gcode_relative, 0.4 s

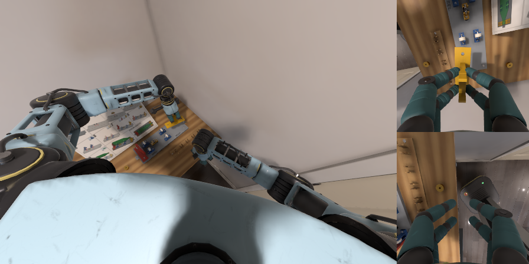R 306 41 131, 1 1 -100, -57 -82 -1, 22, tips 19 -19 131, 19 19 131, -19 19 131, -19 -19 131. L 465 233 201, 0 0 -100, 72 69 0, 6, tips 18 11 131, 19 -12 130, -19 -12 130, -19 10 130. Base. Camera 115 15 803, 44 10 -90, 22 -98 0

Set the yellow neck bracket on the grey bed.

T1 G91 G1 X0.1 Y-0.1 Z0.0
T2 G91 G1 X0.0 Y0.0 Z0.0 A0.0 B0.0 C0.0 S0.0
M100 (base) -10.4 2.6 -5.0
